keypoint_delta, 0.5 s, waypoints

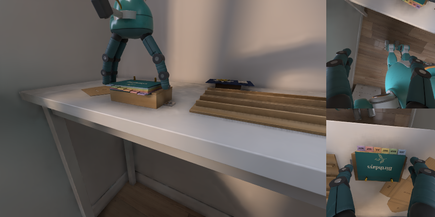R -64 40 290, -2 100 0, -94 -2 34, 126, tips 0 -74 146, 12 74 146, -12 74 147. L -210 -112 125, 0 100 0, 98 0 -22, 126, tips 0 75 145, 12 -74 147, -12 -74 147. Base. Camera 92, 0 35 94, 100 0 0

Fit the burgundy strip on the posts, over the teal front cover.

R510465495483500506517500494t500512500i500487500m500488500 L500500499 B500500500
